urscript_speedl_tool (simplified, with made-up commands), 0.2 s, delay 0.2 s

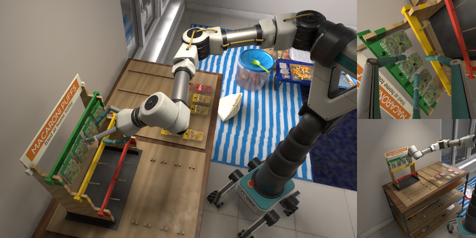R -250 702 476, -75 64 13, 15 37 -92, 65, tips 0 -40 199, 30 18 199, -35 20 199. Base. Camera 1020, 3 79 62, 100 -4 0

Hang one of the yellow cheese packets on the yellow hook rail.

speedl(in_tool([-0.001, 0.002, -0.017, 0.00, 0.00, 0.00]), a=5)
rq_move(155)
set_thumb([0.000, -0.003, 0.005])
set_index([0.003, 0.002, 0.005])
set_middle([0.000, 0.000, 0.000])
set_base([0.000, 0.000, 0.00])
